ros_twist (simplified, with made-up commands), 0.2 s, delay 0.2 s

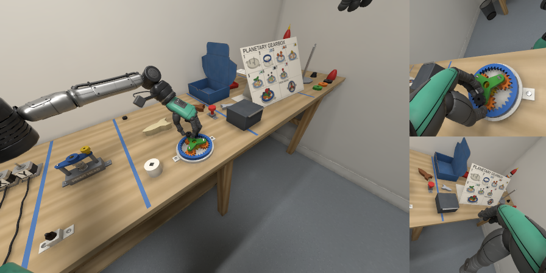R 521 -141 388, 0 1 -100, 99 16 0, 96, tips 15 -12 123, 21 106 124, 4 106 125, -13 107 122, -28 104 102. L 571 208 55, 0 2 -100, 0 100 2, 23, tips 15 -28 124, 24 -66 125, 6 -67 125, -10 -43 56, -22 -41 51. Base. Camera 205 24 384, 72 23 -66, 25 -97 -7

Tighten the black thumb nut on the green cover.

right_twist: {linear: {x: 0.000, y: 0.000, z: 0.000}, angular: {x: 0.00, y: 0.00, z: 0.00}}
right_gripper: {position: 0.096}
right_thumb: {thumb_x: 0.000, thumb_y: 0.000, thumb_z: 0.000}
right_index: {index_x: 0.000, index_y: 0.000, index_z: 0.000}
right_middle: {middle_x: 0.000, middle_y: 0.000, middle_z: 0.000}
right_ring: {ring_x: 0.000, ring_y: 0.000, ring_z: 0.000}
right_little: {little_x: 0.000, little_y: 0.000, little_z: 0.000}
left_twist: {linear: {x: -0.002, y: -0.004, z: 0.004}, angular: {x: -0.05, y: -0.03, z: 1.67}}
left_gripper: {position: 0.031}
left_thumb: {thumb_x: 0.000, thumb_y: 0.000, thumb_z: 0.000}
left_index: {index_x: 0.004, index_y: 0.005, index_z: 0.000}
left_middle: {middle_x: 0.000, middle_y: 0.009, middle_z: 0.000}
left_ring: {ring_x: 0.001, ring_y: 0.003, ring_z: 0.015}
left_little: {little_x: -0.001, little_y: 0.005, little_z: 0.011}
cmd_vel: {linear: {x: 0.000, y: 0.000}, angular: {z: 0.00}}
